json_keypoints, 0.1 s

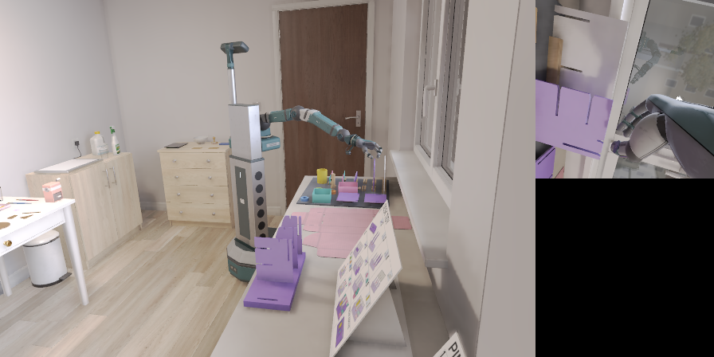R 140 -885 201, -46 -76 -47, 79 -58 17, 18, tips 15 30 124, 21 63 125, 4 64 126. Base. Camera -1509 -2087 669, 58 76 -28, 79 -62 -5
{"arm": {"points": [194.6, -794.1, 257.3, 124.4, -873.6, 197.9, 154.8, -896.0, 204.3], "thumb": [14.9, 30.1, 124.4], "index": [21.0, 63.2, 125.0], "middle": [3.6, 63.8, 125.7]}, "base": [0.0, 0.0, 0.000]}

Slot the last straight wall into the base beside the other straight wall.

{"arm": {"points": [195.2, -794.1, 240.9, 125.3, -873.7, 181.4, 156.0, -896.1, 187.8], "thumb": [15.6, 29.5, 124.4], "index": [21.6, 64.1, 125.1]}}
